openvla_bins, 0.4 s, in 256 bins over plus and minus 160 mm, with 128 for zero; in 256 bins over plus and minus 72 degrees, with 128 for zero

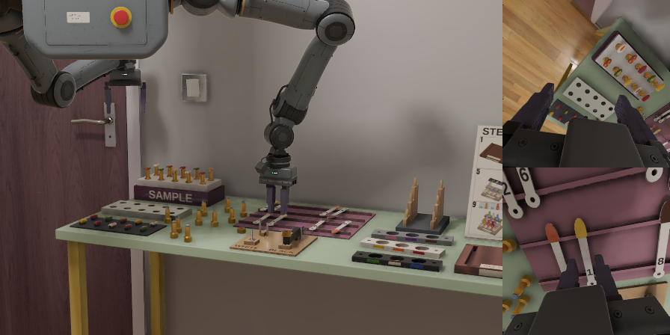R 73 116 2250, -1 98 20, 92 9 -38, 27. L -384 -179 2493, 0 98 19, 99 -2 12, 94. Base. Camera 582, 0 -98 -19

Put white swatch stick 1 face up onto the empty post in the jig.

128 143 132 128 128 128 73 128 128 128 128 128 128 255 128 128 128
